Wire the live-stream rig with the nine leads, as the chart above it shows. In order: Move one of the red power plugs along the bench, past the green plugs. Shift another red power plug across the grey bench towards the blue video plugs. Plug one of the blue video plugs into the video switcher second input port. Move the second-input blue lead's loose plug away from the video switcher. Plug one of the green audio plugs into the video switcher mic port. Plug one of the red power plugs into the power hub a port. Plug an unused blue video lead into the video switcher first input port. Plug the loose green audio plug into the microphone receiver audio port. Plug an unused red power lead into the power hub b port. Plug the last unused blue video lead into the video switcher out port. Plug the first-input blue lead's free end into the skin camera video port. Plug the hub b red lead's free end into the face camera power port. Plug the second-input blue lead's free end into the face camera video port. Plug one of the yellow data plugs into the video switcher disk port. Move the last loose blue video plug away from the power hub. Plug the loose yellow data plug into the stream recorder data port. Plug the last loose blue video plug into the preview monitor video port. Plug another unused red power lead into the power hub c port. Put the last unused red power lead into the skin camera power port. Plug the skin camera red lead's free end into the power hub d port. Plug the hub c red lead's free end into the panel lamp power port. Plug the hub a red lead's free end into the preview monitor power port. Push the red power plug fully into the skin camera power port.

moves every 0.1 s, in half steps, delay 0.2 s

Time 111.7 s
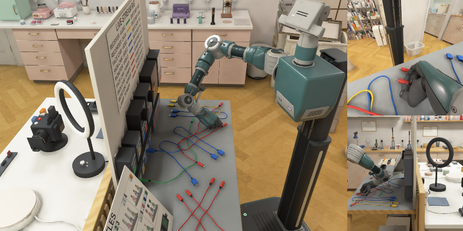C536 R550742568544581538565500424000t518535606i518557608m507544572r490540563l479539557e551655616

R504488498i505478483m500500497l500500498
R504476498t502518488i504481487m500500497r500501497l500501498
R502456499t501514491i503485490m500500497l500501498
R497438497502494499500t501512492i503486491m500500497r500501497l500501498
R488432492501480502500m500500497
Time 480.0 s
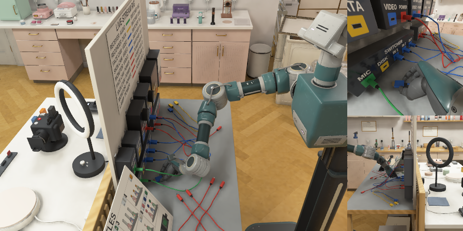C536 R482736471441580491484500599007t516531624i515563626m506544564r490542558l479541552e541669521

R516424513501522502500e491450499
R514416524501528502500t501511497i502489497r499501499e490440498
R513414531501530502500t501514496i502487496e493426503
R512414538500532500500t501516495i503485495
R508414540500532500500t501518495i503483494
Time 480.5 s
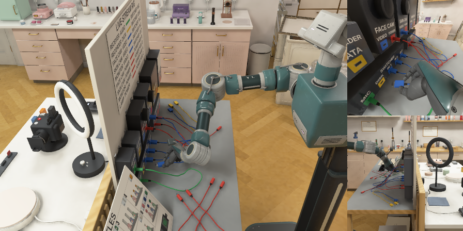C536 R486718475439579502503500600007t516531624i515563626m506545563r490543556l478542551e539659522

R499424539500530500500t501519494i503481493
R488440540503526501500t501521493i503479492e507386475
R475460534503520501500t501515495i502485495m500500499e508390466
R468470522501514502500t501513496i502488496
R476494510499506498500t500510497i501490497
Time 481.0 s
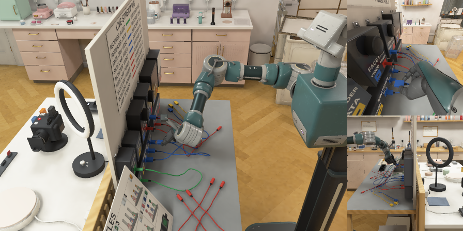C536 R485699487441578518529500596006t516532624i515562625m506545563r490543556l478542551e539640523

Rt500509497
hold
R503498497500500500500i502490497
hold
hold
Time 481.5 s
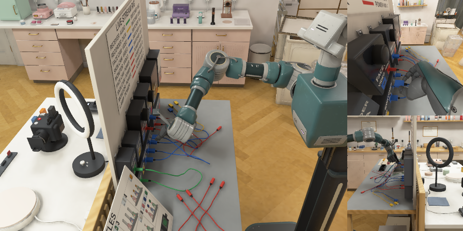C536 R480697489442579520533500594007t517531624i515562625m506545562r490543556l478542551e539634520

R491502499506498498500
R479502502511494495500
R475500502
R479498502504498498500
R486498502
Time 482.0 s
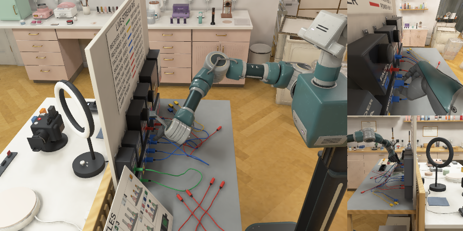C536 R477697490443579522531495595007t517531624i516562625m506545562r490543556l478542551e539634518

R489500500
R493500499498500501500
R497500499496500502500
R500498500496500502500
hold
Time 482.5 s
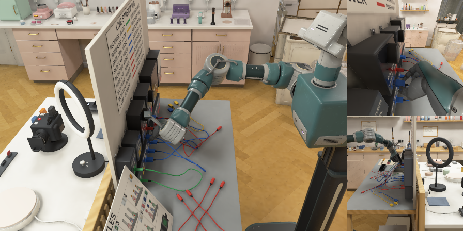C536 R473697490444579522530495595007t516532624i516562625m506545562r490543556l478542551e539635516

hold
hold
hold
Rt502510498i501491497
hold
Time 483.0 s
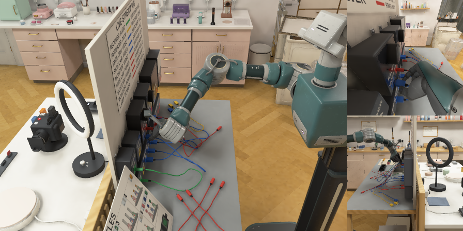C536 R473697490443580521530496595007t516532624i516562625m506545562r490543556l478542551e539635517

R506498500
R513498499500498500500
R521498498500492500500
R524498496498486501500
R521498498498484501500
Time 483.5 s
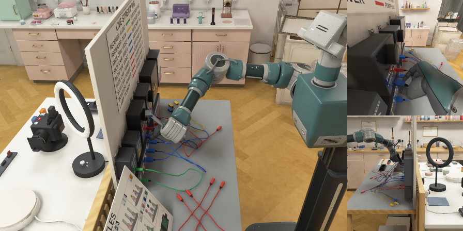C536 R474697491443580520529497596007t517532625i516562625m506545562r490543556l478542551e539635518

R514496498498484501500
R508498499t501512497i501489497
R506500498500496500500t502514496i502487496
Rt502516495i503485495
Rt501517494i503482494
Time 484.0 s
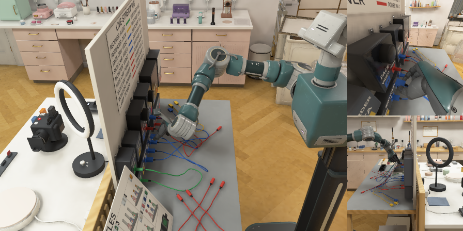C536 R478697490441580512518498598006t517532625i515562625m506545562r490543556l478542551e540632524

Rt501520492i503480492
Ri503479492
hold
hold
hold
hold
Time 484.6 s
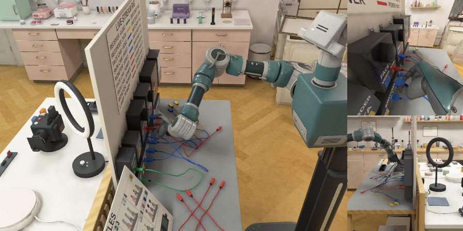C536 R478697490441580512518498598005t518533624i515562625m506545562r490543556l478542551e540632524

R507498497500490500500
R511498495502482499500
R510498498502486499500
R506498498
hold
hold
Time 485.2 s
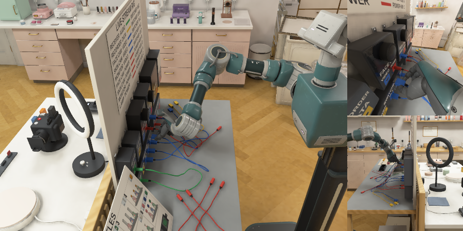C536 R479697490440580508509497600005t518533624i515562625m506545562r490543556l478542551e541630527

hold
Rt500519493
hold
hold
hold
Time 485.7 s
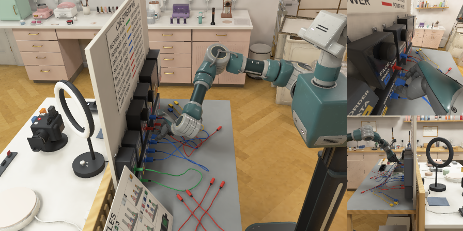C536 R479697490440580508509497600005t517533624i515562625m506545562r490543556l478542551e541630527

hold
hold
hold
hold
hold
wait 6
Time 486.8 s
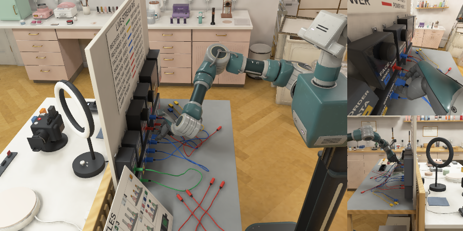C536 R479697490440580508509497600005t517533624i515562625m506545562r490543556l478542551e541630527

hold
hold
hold
hold
hold
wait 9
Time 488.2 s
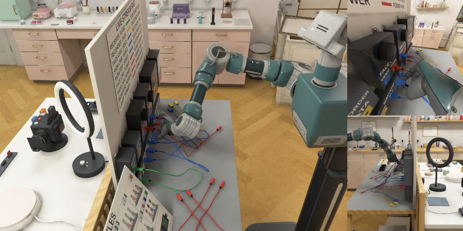C536 R479697490440580508509497600005t516533624i515562625m506545562r490543556l478542551e541630527

R491498499505498496500
R480498500509496490500
R476500499
R478498500503500497500
R486498502
R492498501
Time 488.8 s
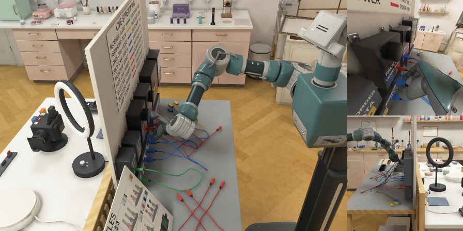C536 R476697490444582510507493600005t516533624i515562625m506545562r490543556l478542551e540631525

R494498500496500502500
R496498500494500500500
R498498501
R500498500498500501500
hold
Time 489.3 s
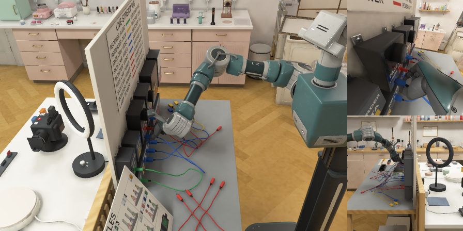C536 R473697490444583508507495600006t515533624i515562625m506545562r490543556l478542551e540631524

hold
Rt504519494
hold
hold
hold
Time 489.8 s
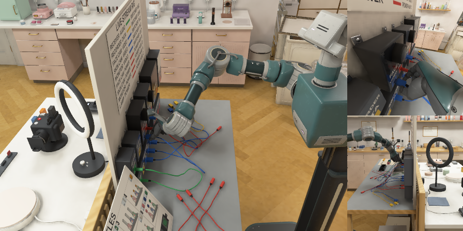C536 R473697490444583508507496600006t515533624i515562625m506545562r490543556l478542551e540631525

R504500498
R503500497
R502498495
hold
R499498498
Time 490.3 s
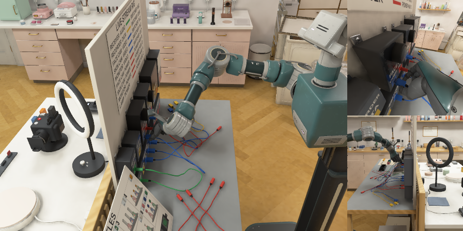C536 R473697490444583508507496600006t516532624i515562625m506545562r490543556l478542551e540631525

R498500501
R498498501
hold
R498500501
hold
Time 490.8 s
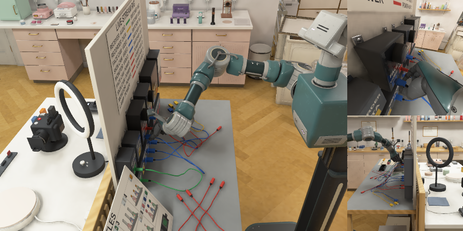C536 R473697490444583508507496600006t516532624i515562625m506545562r490543556l478542551e540631525

hold
hold
Rt504520493
hold
hold
hold
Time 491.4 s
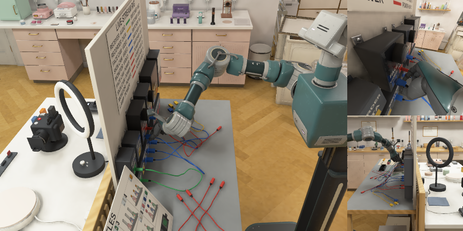C536 R472697490444583508507496600006t516532624i515562625m506545562r490543556l478542551e540631525

hold
hold
hold
hold
hold
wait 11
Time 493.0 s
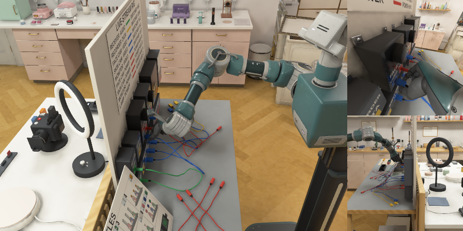C536 R472697490444583508507496600006t516532624i515562625m506545562r490543556l478542551e540631525

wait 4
Rt505521493
hold
R517500495499496503500
R535504490498492505500
R545520479496484506500t501520493
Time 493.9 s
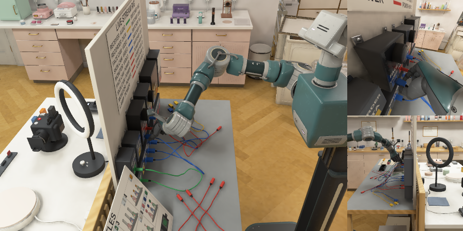C536 R473697490444583507507496600006t517532624i515562625m506545562r490543556l478542551e540631525

R543538467495476504500
R533556458496470502500
R521566457498466501500e493538499
R514574455499464498500e492554501
R511576459499466498500t499519493e493570509
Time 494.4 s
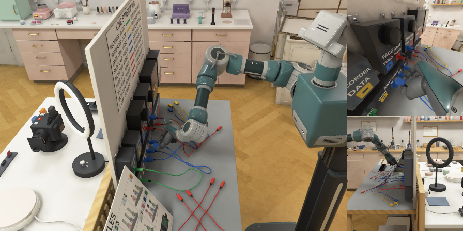C536 R482706483441581493487499599005t520533624i515562625m506545562r490543556l478542551e540632528

R502578464499468498500e496574510
R496580469500472500500
R493574477500480500500
R496564484500486500500
R497548493
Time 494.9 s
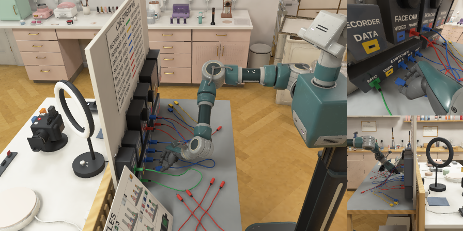C536 R482727473447581477460500592006t519533624i515562625m506545562r490543556l478542551e539648529

R501536497
R502520499
R502506499t499519493
hold
hold
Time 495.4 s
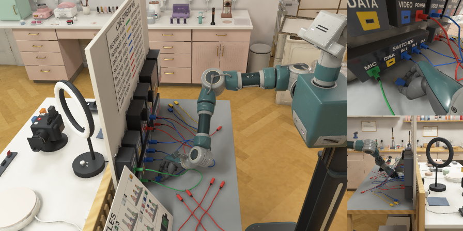C536 R482738471448581474456500590006t518533624i515562625m506545562r490543556l478542551e539656526

hold
Rt501511497i502488496
Rt500501500i500499500
Rt501499500i500501500
Rt501499500i500501500
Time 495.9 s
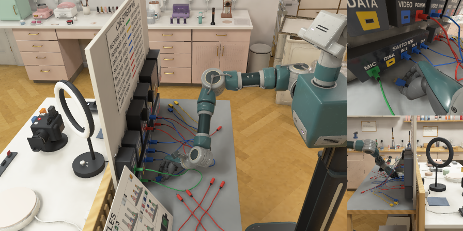C536 R482738471448581474456500590006t516532624i515562625m506545562r490543556l478542551e539656526

Rt501498500i500502500
Rt500498500i500502500
Rt499495500i500504500m500500502r500499502l500499501
Rm500499507r500498506l500499503
Rt499497500m500499509r500499505l501497504
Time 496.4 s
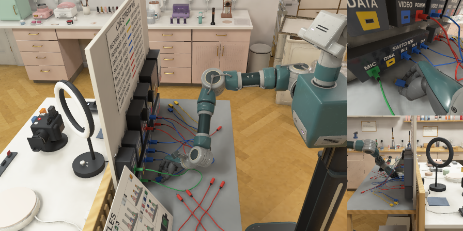C536 R482738471448581474456500590011t517529625i515565625m506545562r490543556l478542551e539656526

Rt499499500m500498505r500499503l501498505
Rm500499504r501498504l500500503
R504500498500502500500m500499503l500500503
R504502498500510500500m500501503r500499503l500500503
R507502497499520503500m500500502l501500502
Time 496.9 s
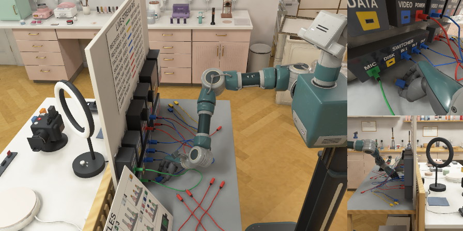C536 R482738471448581474456500590015t516525625i515568625m506543571r490540563l478539557e539656526

R509502496500526504500m500501502r500501501
R507502497500528504500r500501501
R507502497499522503500r500501501l500500501
hold
R502502499t498500500
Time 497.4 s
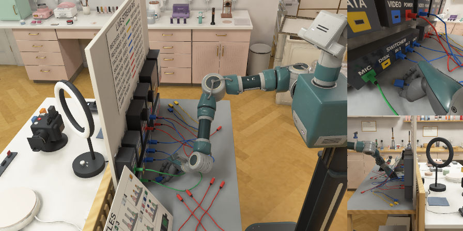C536 R483738471442580485474500597015t516525625i515568625m507543574r490540565l479539559e539659521

hold
hold
Rm499498501
Rm499498502
hold
Rm500499502
Rm500499502
Rm500499502
Rm500499502
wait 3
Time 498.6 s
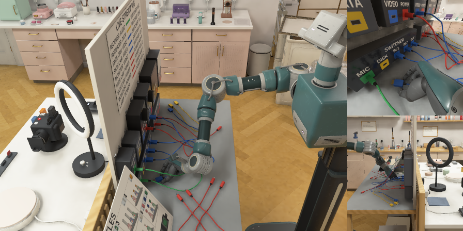C536 R483738471441580486477500597013t516525625i515568625m506540579r490540566l479539560e539660520

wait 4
Rm500500503
Rm500501504
Rm500501504
Rm500500504
hold
Rm500499503
Rm500500503
hold
hold
Rm500500503
Rm499503506
hold
Rm499503505
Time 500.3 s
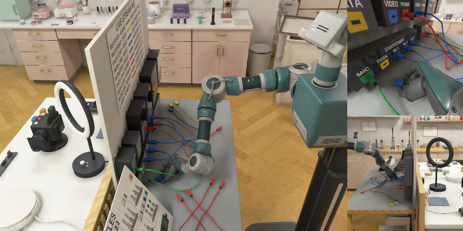C536 R483738471441580486477500597013t516525625i515568625m506540588r490540566l479539560e539660520

Rm500501504
hold
Rm500501503
Rm500501503
hold
Rm500500503
Rm500500503
hold
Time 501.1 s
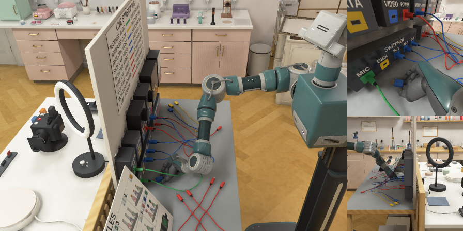C536 R483738471441580486477500597015t516526625i515568625m505543600r490540566l479539560e539660520

Rm500500503
R497500499502490499500m500501503
R494498500502480499500m500501503
R489498500500476500500m500501503
R488500498500480500500
R490500498m500501503
R494502496501496502500
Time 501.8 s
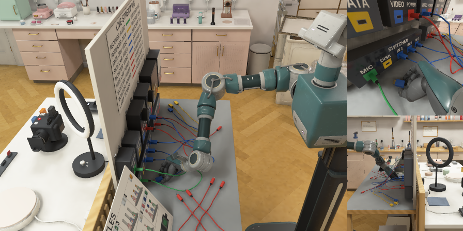C536 R482738471444580479466500594015t515526625i515568625m505544605r490540566l479539560e539658523

Rm500501503
Rm500500502
R501502497m500499502
hold
Rm500499502
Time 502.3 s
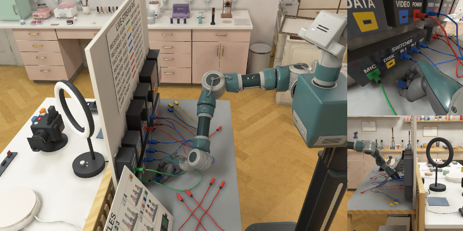C536 R480738471444580477461500592015t515526625i517567625m505546609r490540566l479539560e539658524

hold
Rm500500502
R501502493m500501503
R503502492m500502504
R503502492m500503504
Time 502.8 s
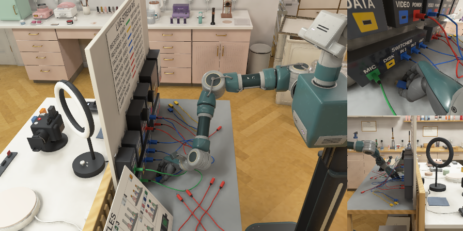C536 R480738471444580477461500592014t515526625i516566625m505544609r490540566l479539560e539658524

Rm499505505
Rm499506505
hold
Rm499505504
Rt501510500i503496501m500504504
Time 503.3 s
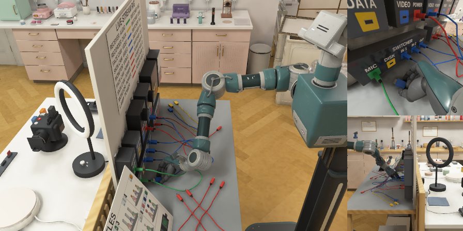C536 R480738470444580477461500592016t515526625i515568625m505547612r490540566l479539560e539658524

Ri503495500
R501502497500500500500t501511499i503494500m500503503
Rt500513498i502492499m501501503
Rt500514497i502493499m501500502
Rt499516496i502492498m500499502
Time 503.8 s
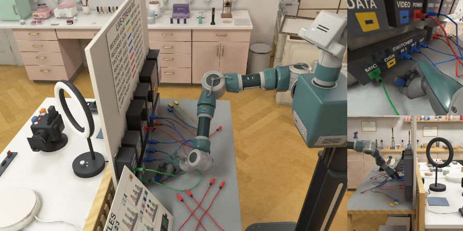C536 R480738470444580477461500592009t516532625i518565626m505548614r490540566l479539560e539658524

Rt499519494m499498501
Rt499521494
R500502500t498521493m499500502
Rt498509497m500504504
Rt499512495m500507505
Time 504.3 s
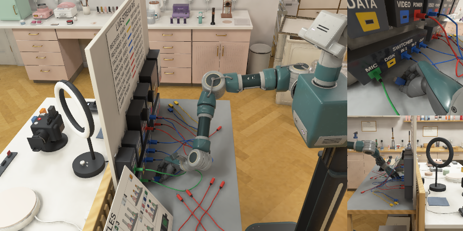C536 R480738470444580477461500592004t515536625i521566627m504546614r490540566l479539560e539658523

Rt500516493m500509505
Rt501520491m501509505
Rt502523490m501509505
Rt506512494i500499500m501501503
Rt508489501m500499501
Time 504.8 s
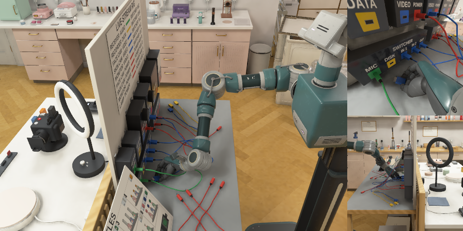C536 R480738470444580477461500592004t514539624i522568627m505549616r490540566l479539560e539658524

Rt508485502i499496499
Rt507479503
Rt507481501m500503502
Rt505484500i500499500m500504502
Rt502490499m500503502
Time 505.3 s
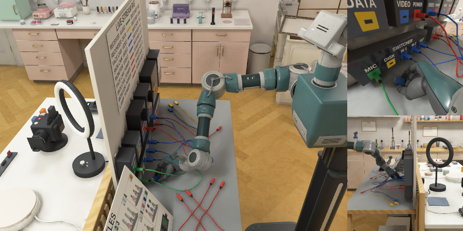C536 R480738470444580477461500592015t523529625i522569627m505547617r490540566l479539560e539658524

hold
Rt499499500i500498500
Rt499500500
Rm500502502
hold
hold
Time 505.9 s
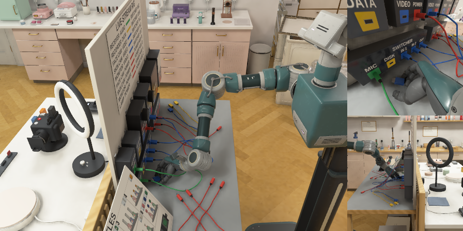C536 R480738470444580477461500592031t527513624i522569627m505549617r490540566l479539560e539658524

R501492497
R501484497m500502502
R497480503503492497500
R493484509503486492500i500501500m500499500
R489492515506480489500t500499500i500501500
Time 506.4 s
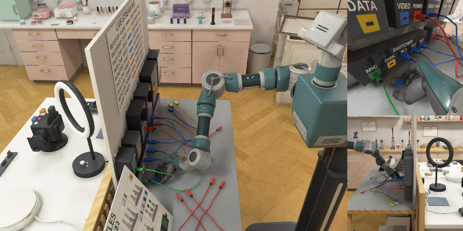C536 R480737470444580477461500592031t526513624i522569627m505549619r490540566l479539560e539657524

R485498517506478489500
R490500508505484491500
hold
hold
hold
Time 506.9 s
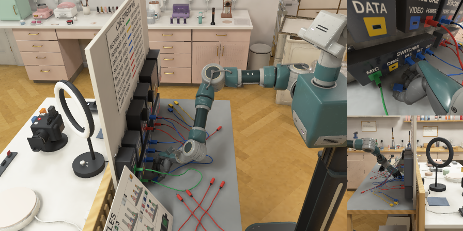C536 R478735473454585473448500586031t526513624i522569627m505549619r490540566l479539560e539652530

Rt494504500i499496499m500501502
Ri499491498m500499500
Rm500497499
hold
hold
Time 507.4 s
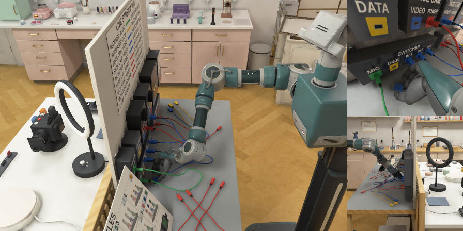C536 R477735473456585473447500585027t522515624i521565626m505550620r490540566l479539560e539652530

hold
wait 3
R498502496501488497500
R494506496502480495500
R496510500503484497500
R500512500
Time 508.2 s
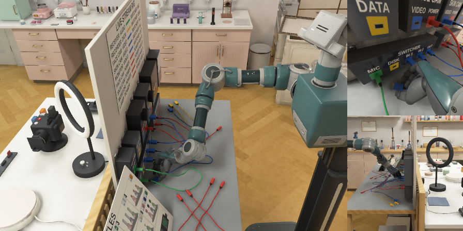C536 R477735473457586471444500583021t521517624i521560625m505546619r490540566l479539560e539652530

R503512497
R503508497
R501504497
Rm499500499
hold
